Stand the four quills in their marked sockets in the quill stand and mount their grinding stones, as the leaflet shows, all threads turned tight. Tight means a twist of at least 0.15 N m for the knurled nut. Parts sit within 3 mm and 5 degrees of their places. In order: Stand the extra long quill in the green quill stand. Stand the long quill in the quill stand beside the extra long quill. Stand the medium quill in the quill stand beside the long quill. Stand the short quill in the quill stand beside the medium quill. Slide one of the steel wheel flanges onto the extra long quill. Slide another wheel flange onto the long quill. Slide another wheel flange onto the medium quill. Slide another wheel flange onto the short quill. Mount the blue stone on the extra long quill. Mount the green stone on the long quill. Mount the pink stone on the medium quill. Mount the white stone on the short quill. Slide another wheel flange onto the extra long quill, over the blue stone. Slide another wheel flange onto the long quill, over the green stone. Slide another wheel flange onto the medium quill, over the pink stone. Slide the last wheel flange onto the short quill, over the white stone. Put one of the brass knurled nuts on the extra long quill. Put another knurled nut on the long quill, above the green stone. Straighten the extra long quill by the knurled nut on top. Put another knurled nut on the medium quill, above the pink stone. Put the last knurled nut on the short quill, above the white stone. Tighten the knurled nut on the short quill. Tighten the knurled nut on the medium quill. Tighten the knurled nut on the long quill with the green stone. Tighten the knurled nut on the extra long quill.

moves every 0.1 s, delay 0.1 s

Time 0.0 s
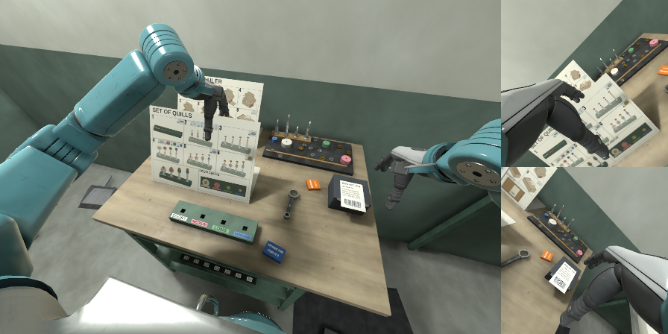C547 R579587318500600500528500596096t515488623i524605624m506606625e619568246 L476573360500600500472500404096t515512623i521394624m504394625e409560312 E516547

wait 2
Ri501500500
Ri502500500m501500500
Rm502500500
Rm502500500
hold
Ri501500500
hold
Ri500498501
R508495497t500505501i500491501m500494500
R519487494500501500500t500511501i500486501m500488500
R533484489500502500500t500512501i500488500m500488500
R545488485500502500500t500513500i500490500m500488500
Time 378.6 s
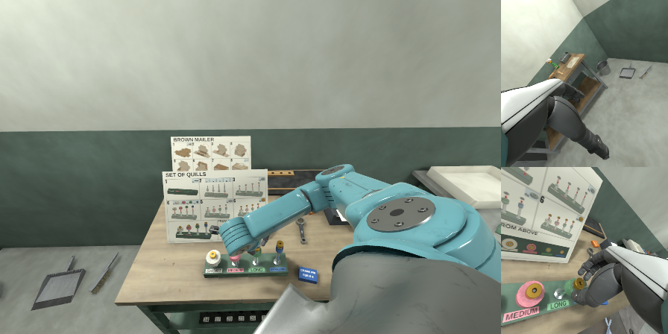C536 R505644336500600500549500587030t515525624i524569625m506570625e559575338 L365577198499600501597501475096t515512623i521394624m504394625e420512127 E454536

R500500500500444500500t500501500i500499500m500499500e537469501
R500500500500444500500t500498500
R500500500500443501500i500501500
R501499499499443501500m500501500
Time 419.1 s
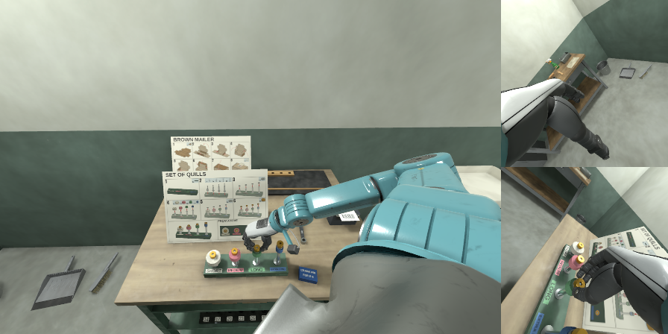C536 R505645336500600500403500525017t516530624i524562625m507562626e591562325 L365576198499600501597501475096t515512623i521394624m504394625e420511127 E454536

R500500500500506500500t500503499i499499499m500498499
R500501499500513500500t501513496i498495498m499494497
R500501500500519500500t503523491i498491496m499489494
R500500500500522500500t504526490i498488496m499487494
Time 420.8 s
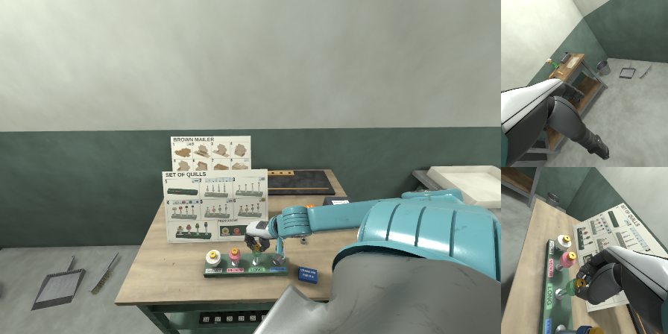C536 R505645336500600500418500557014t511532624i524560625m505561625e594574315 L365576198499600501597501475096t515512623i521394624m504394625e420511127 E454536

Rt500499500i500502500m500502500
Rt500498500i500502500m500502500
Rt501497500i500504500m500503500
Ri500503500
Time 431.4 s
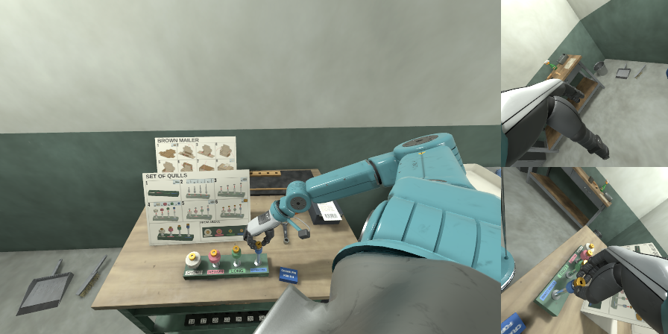C536 R507640336501600500400501502014t514533624i524562625m507561624e590552329 L365576198499600501597501475096t515512623i521394624m504394625e420511127 E454536

R499500499500527501500t503510497i499493498m499496499
R500500501500528501500t503512496i499492497m499495498e515529477
R500500502501529500500t503515495i498491497m500493498e516542469
R501500501500537500500
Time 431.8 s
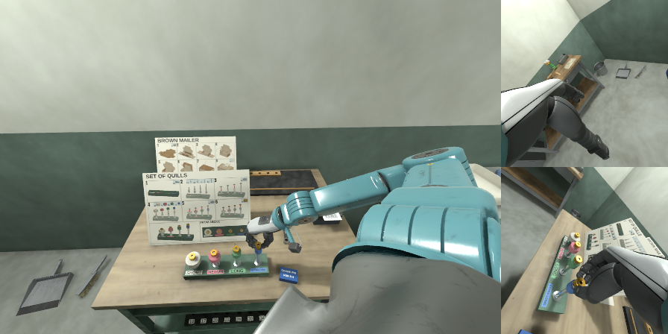C536 R506640335500600500409500541014t515533624i524561625m506561624e595562320 L365576198499600501597501475096t515512623i521394624m504394625e420511127 E454536

R500500501500547500500
R499500500501553500500t503516495i498490497m500494497
R499500499501554499500e464572455
R498500499500554499500i499491497
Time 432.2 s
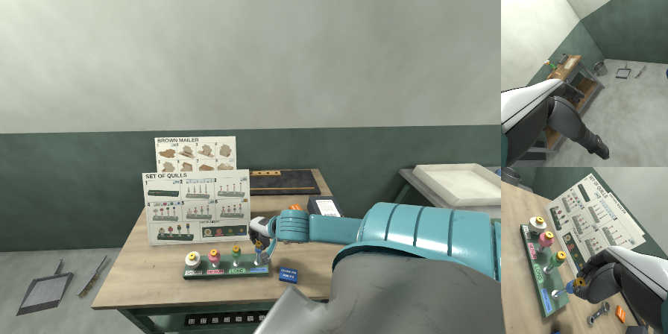C536 R507640336500600500460500592013t515533624i524561625m506561624e589593299 L365576198499600501597501475096t515512623i521394624m504394625e420511127 E454536

R498500499500552500500
R498500498500535500500
R498499498500514499500
Rt503513496i498492498m499495498
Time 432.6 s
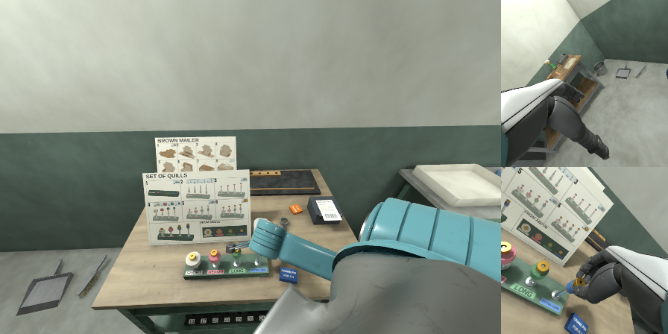C536 R507640336500600500511500599013t515533624i524561625m506561624e573608290 L365577198499600501597501475096t515512623i521394624m504394625e420511127 E454536

R499500500t503510497i498494498m500497499
Rm500497499
Rt502508498i499494498
Rt501504499i500497499m500499499
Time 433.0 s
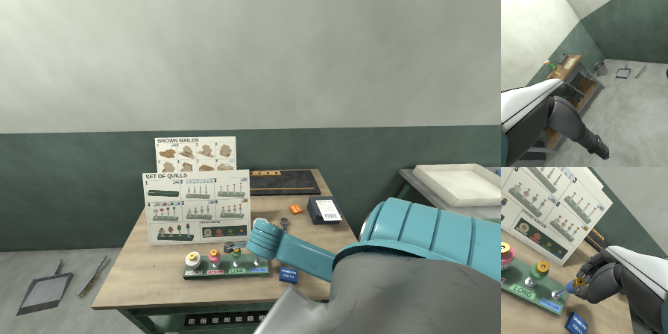C536 R506640336500600500510500599014t515532624i524562625m506561625e573608290 L365577198499600501597501475096t515512623i521394624m504394625e420511127 E454536

R500500500500498500500t499500500i501500500m499500500
R500500500499494500500t500499500i500501500m500501500
R500500500499488500500t500499500i500502500m500502500
R500500501500474500500t500498500i499502500m500503500e531477516
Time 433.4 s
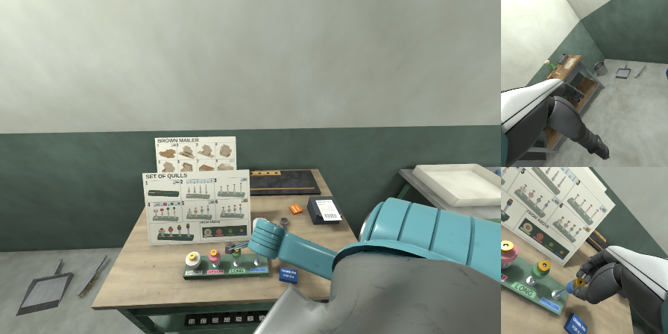C536 R506640336500600500501500600018t515531624i524564625m506562625e576606291 L365577198499600501597501475096t515512623i521394624m504394625e420511127 E454536

R500500501500458500500t500498500i500503500
R500500500500449500500i500502500
R500500499499447501500e540431542
R500500499499447501500
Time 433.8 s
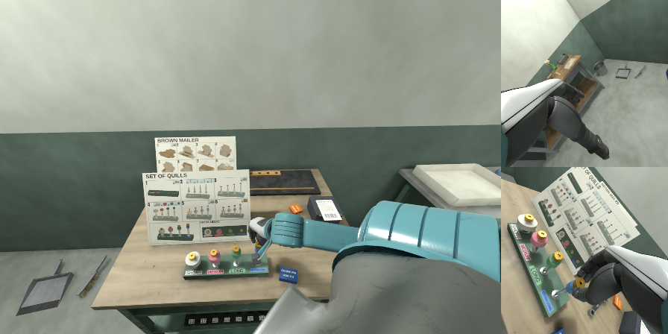C536 R506640336501600500438501578022t515529624i524566625m506565625e593584305 L365576198499600501597501475096t515512623i521394624m504394625e420511127 E454536

R499499500499447501500t500499500m500501500
R499499500499456501500
R499499500499467501500
R500500501499474501500
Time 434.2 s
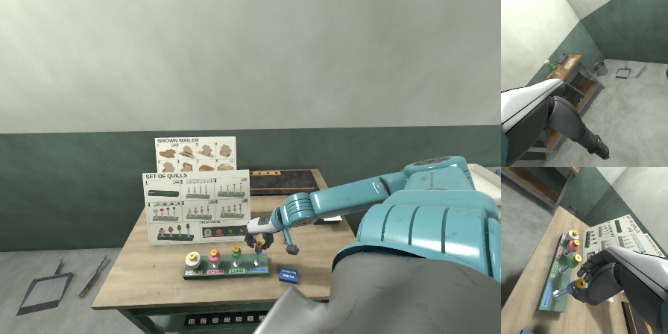C536 R506640335501600500403501525023t515528624i524566625m506565625e593557325 L365577198499600501597501475096t515512623i521394624m504394625e420511127 E454536

R501500502500476500500m500501500
R501500502500476500500
R501500501500475500500
R500500499500474500500
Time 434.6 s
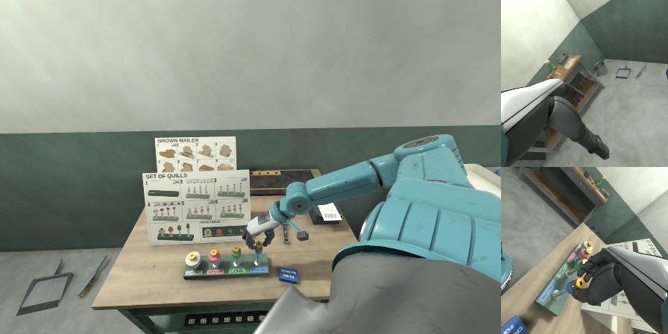C536 R506640336501600500400501490023t515528624i524566625m506566625e589554328 L365577198499600501597501475096t515512623i521394624m504394625e420511127 E454536

R499499499500474500500
R499499499499469501500
R500500499499458500500
R500500499500450500500
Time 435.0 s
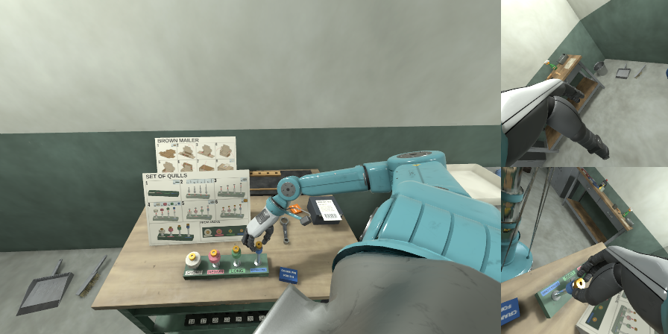C536 R506640336500600500412500453024t515528624i524566625m506566625e588561328 L365577198499600501597501475096t515512623i521394624m504394625e420511127 E454536

R499500500500447500500
R500500500500447500500
R500500500500447500500e457519513
R500501501501446499500
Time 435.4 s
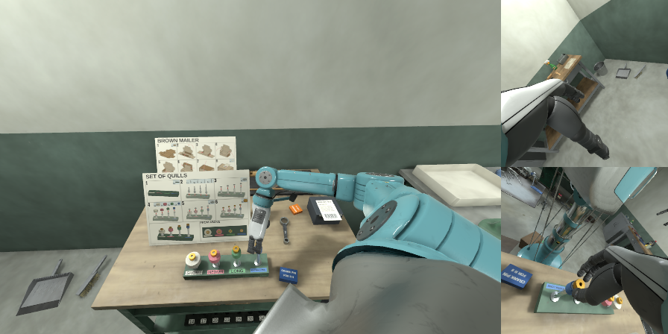C536 R506640335499600499469499405024t515528624i524566625m506566625e574577330 L365576198499600501597501475096t515512623i521394624m504394625e420511127 E454536

R500501501502446499500e460507512
R500500501501457499500e471499512
R500500501501477499500
hold
